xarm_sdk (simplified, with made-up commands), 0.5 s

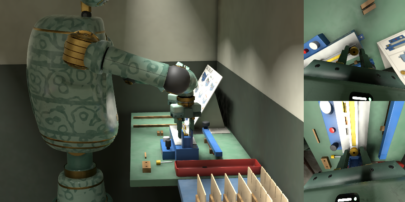R 411 1 916, 0 0 -100, 98 18 0, 33. L 412 240 914, 0 0 -100, 66 75 0, 33. Base. Camera 208 -1718 1425, 4 98 -21, 100 -5 -1
right.set_servo_cartesian([411.0, 0.6, 915.5, -179.9, -0.1, 100.3])
right.set_gripper_position(256)
left.set_servo_cartesian([412.5, 239.8, 913.9, -179.9, 0.0, 138.4])
left.set_gripper_position(255)
base.move(0.0, 0.0, 0.0)

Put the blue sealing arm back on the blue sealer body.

right.set_servo_cartesian([406.0, -0.1, 940.4, -179.9, -0.1, 109.3])
left.set_servo_cartesian([418.6, 233.2, 941.3, -179.9, 0.0, 147.1])
base.move(-0.1, 0.0, 0.0)
